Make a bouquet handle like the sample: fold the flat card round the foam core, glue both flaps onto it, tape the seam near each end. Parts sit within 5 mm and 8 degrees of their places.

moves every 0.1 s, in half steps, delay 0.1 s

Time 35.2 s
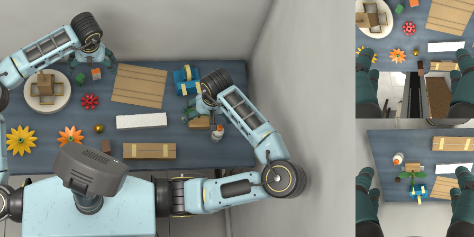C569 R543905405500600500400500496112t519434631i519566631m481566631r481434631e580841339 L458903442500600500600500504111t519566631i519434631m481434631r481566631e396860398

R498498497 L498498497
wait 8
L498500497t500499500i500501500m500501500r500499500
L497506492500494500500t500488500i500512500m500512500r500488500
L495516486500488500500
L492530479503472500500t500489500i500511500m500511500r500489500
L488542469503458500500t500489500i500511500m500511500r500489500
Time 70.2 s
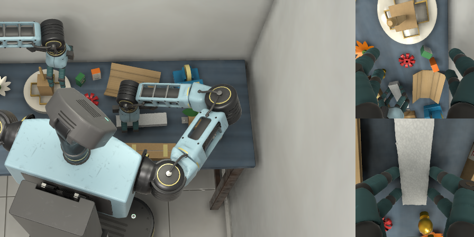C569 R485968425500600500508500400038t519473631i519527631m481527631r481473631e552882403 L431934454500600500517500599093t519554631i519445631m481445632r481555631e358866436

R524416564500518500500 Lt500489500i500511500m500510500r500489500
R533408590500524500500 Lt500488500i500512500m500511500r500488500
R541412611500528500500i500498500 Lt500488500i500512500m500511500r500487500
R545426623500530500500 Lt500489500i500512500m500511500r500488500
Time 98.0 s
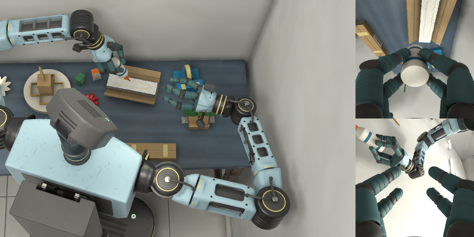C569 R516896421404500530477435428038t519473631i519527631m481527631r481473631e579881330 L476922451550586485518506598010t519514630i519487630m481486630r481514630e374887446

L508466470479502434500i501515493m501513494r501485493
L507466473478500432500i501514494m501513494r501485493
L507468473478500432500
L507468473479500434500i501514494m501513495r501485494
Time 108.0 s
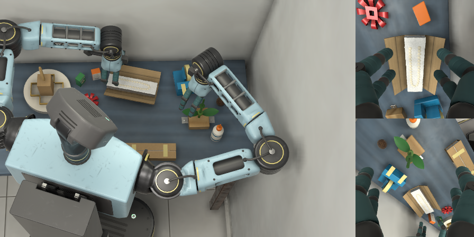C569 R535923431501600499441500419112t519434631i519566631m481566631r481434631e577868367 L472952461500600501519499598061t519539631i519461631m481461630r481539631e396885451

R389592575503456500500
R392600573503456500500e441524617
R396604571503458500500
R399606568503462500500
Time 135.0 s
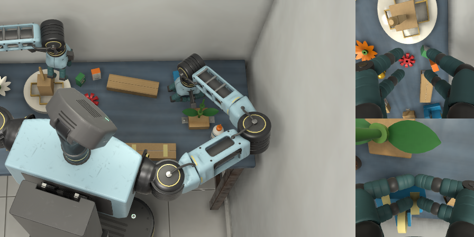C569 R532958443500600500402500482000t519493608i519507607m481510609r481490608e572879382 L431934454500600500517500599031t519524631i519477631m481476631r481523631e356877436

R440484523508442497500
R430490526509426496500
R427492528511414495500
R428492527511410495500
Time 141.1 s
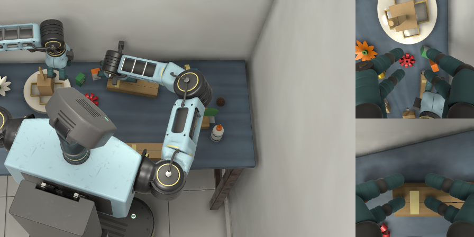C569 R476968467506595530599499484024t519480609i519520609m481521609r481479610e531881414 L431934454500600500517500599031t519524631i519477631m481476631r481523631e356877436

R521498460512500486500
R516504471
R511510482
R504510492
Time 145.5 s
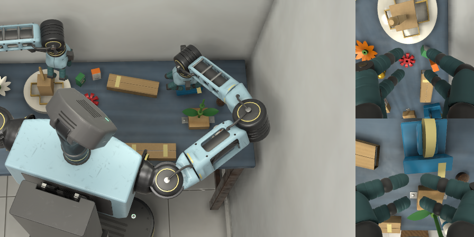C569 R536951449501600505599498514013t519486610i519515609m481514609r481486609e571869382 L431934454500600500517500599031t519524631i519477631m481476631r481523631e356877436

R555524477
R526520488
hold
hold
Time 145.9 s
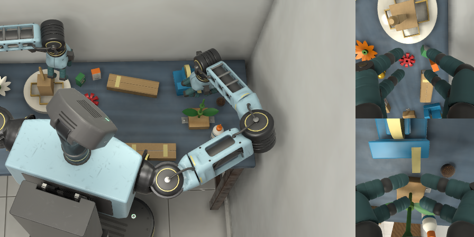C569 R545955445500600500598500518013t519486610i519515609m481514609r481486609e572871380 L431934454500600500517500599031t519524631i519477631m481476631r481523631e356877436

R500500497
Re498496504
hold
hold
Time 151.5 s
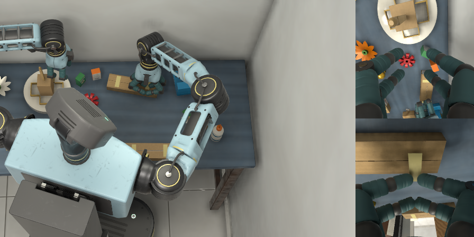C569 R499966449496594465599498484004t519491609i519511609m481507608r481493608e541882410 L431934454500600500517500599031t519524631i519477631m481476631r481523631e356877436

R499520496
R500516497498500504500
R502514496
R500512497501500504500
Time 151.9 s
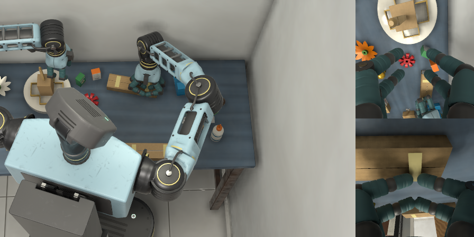C569 R499969448495592462599499484004t519491609i519511609m481507608r481493608e539885411 L431934454500600500517500599031t519524631i519477631m481476631r481523631e356877436

R502510499
hold
R502508499t500501500
Ri500499500m500499500r500501500
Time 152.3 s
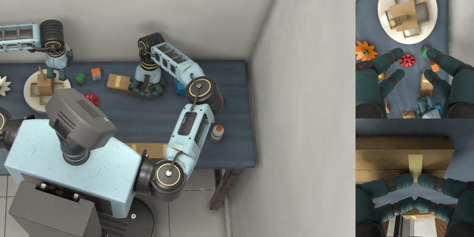C569 R499969448494593463599500484004t519491609i519511609m481507608r481493608e539885410 L431934454500600500517500599031t519524631i519477631m481476631r481523631e356877436

Rt500499500i500501500m500501500r500499500
Rt500496500i500503500m500504500r500496500
Rt500494501i500505501m500506500r500494500
Rt500487501i500512501m500511500r500489500
Rt500486502i500514502m500510501r500490501
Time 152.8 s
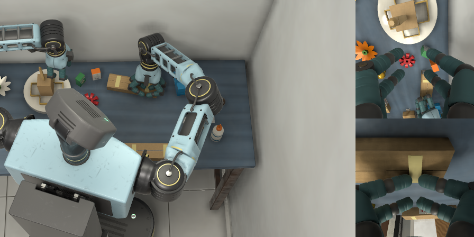C569 R499970448494593463599500484011t519487607i519514607m481513608r481487608e539886410 L431934454500600500517500599031t519524631i519477631m481476631r481523631e357877436

Rt500487503i500514503
Rt500491503i500511503
Rt500493503i500508503
Rt500498502i500502502m500499500r500501500
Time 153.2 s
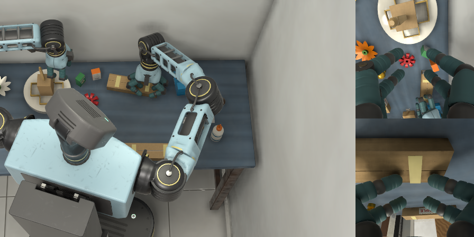C569 R499969449494593463599500484031t519477608i519524608m481520609r481480609e539885410 L431934454500600500517500599031t519524631i519477631m481476631r481523631e356877436

Rt500502500i500497500m500497498r500503498
Rt500503500
R502498496
R502488496i500498500
hold
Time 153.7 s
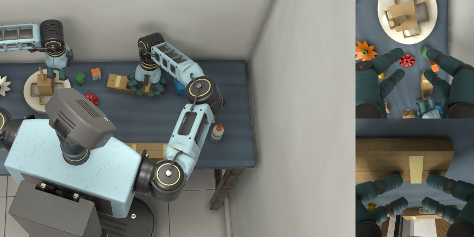C569 R499969448494593463599500484026t519479607i519521607m481517607r481483607e539885410 L431934454500600500517500599031t519524631i519477631m481476631r481523631e356877436

R502488496t500501500i500498500
Rt500501501i500500502m500503502r500497502
Ri500500502
hold
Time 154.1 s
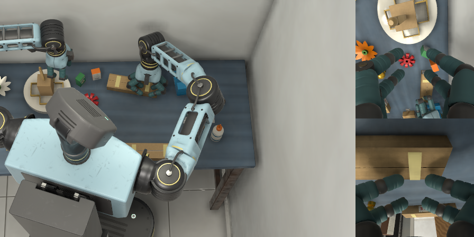C569 R499968448494592462599500484024t519480608i519520608m481518608r481482608e540885410 L431934454500600500517500599031t519524631i519477631m481476631r481523631e356877436

hold
R510500507509500496500
R521502515520500490500
R531504522528500484500
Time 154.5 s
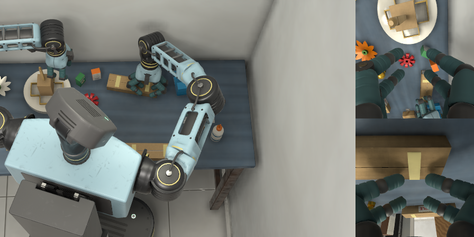C569 R500968449495594465599499484024t519480609i519520609m481520609r481480609e540884410 L431934454500600500517500599031t519524631i519477631m481476631r481523631e356877436

R531506522530500483500
R525510517522500486500
R514514509
hold
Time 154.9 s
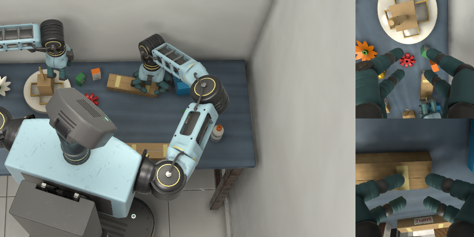C569 R504970453503597477598494484024t519480609i519520609m481520609r481480609e542881409 L431934454500600500517500599031t519524631i519477631m481476631r481523631e356877436

hold
R503498498t500499501
R502492496
R501492487500500500500t500498502
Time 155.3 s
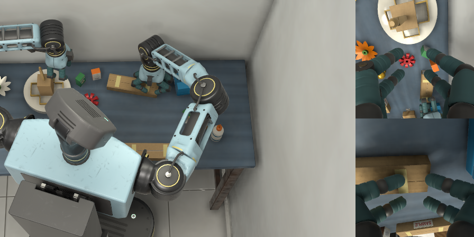C569 R504970453503598479598493484024t519480608i519520609m481520609r481480609e542881409 L431934454500600500517500599031t519524631i519477631m481476631r481523631e356877436

R498494477
R497502475e504492499
R499508481t500501500
R500510490
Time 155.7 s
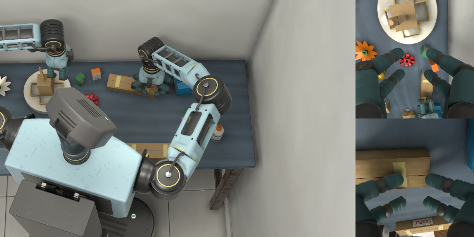C569 R504970450503598479598493484024t519480609i519520609m481520609r481480609e544879409 L431934454500600500517500599031t519524631i519477631m481476631r481523631e356877436

hold
R500500497
R501494494t500499501
R501492484
R498494477
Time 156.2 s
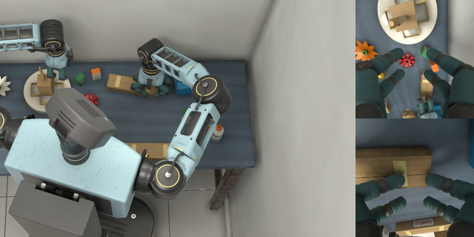C569 R504970450503598479598493484023t519481609i519520609m481520609r481480609e544879408 L431934454500600500517500599031t519524631i519477631m481476631r481523631e356877436

R498500477
R498508484
R499510491
hold
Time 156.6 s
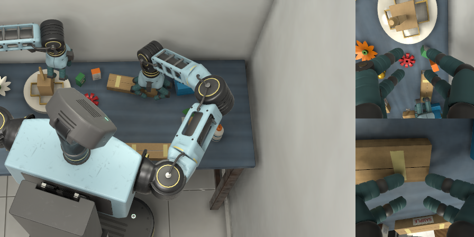C569 R504970447503598479598493484024t519480609i519520609m481520609r481480609e545878408 L431934454500600500517500599031t519524631i519477631m481476631r481523631e356877436

hold
hold
R502496496
R502486496t500498502
R503468498
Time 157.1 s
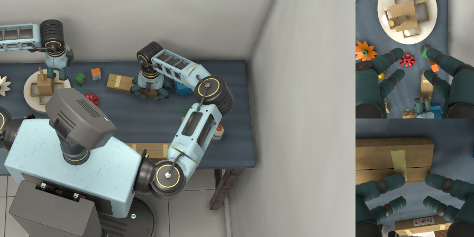C569 R503970447503598479598493484023t519481608i519520609m481520609r481480609e545878408 L431934454500600500517500599031t519524631i519477631m481476631r481523631e356877436

R502452496t500493502i500505501m500506501r500494501
R497436485506500501500t500484510i500517511m500518511r500482511
R492426471511500502500t500486509i500517511
R487412455520500503500t500489507m500513508
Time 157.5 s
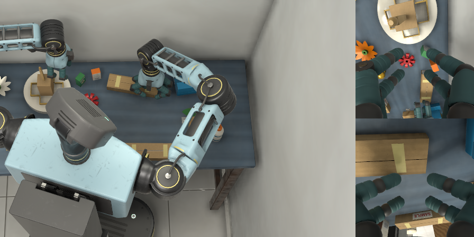C569 R503963446503598480598494484043t519469616i519529615m481529615r481471615e548873406 L431934454500600500517500599031t519524631i519477631m481476631r481523631e356877436

R486400446528500504500r500494503
R486402443528500504500
R487412448525500504500e541434448
R489432458518500504500
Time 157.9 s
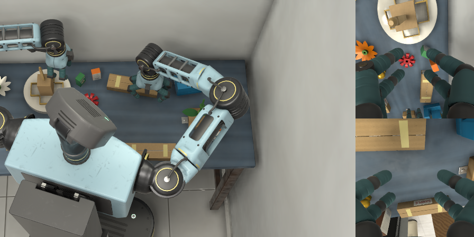C569 R501949439501600494599498483059t519462620i519537620m481538620r481462620e556862398 L431934454500600500517500599031t519524631i519477631m481476631r481523631e356877436

R493452470511500502500
R495472484
hold
R499494496
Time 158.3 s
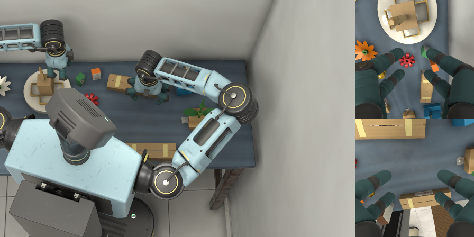C569 R500941435500600500599500483059t519462620i519538620m481538620r481462620e558858394 L431934454500600500517500599031t519524631i519477631m481476631r481523631e356877436

hold
hold
hold
hold
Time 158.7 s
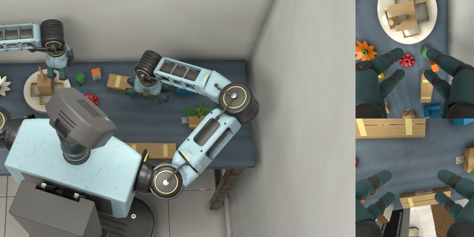C569 R500941435500600500599500483059t519462620i519538620m481538620r481462620e558858394 L431934454500600500517500599031t519524631i519477631m481476631r481523631e356877436

hold
hold
hold
hold
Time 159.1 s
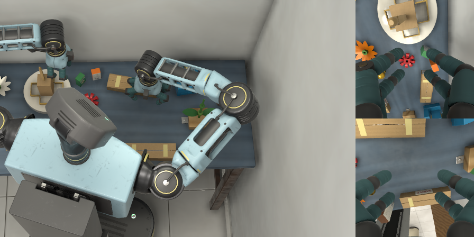C569 R500941435500600500599500483059t519462620i519538620m481538620r481462620e558858394 L431934454500600500517500599031t519524631i519477631m481476631r481523631e356877436

done
